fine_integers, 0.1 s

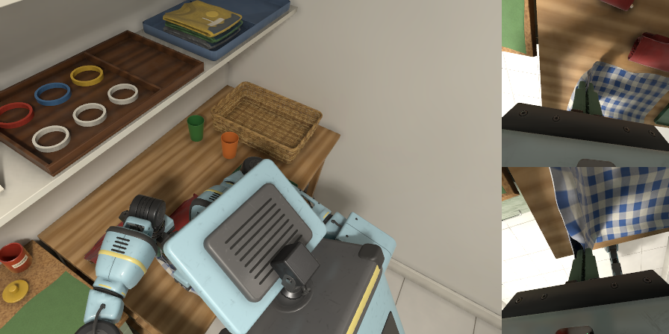R 385 39 942, -1 0 -100, -1 -100 0, 3. L 537 33 939, 0 0 -100, 0 -100 0, 2. Base. Camera 92 321 1867, 33 -58 -74, -83 -56 7
38452,3943,94241,31379,-143,-164,268,53740,3310,93939,-31412,61,25,233,0,0,0

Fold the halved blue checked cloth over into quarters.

38461,3832,94232,31396,-146,-165,487,53729,3187,93940,-31389,69,22,0,0,-1827,-1
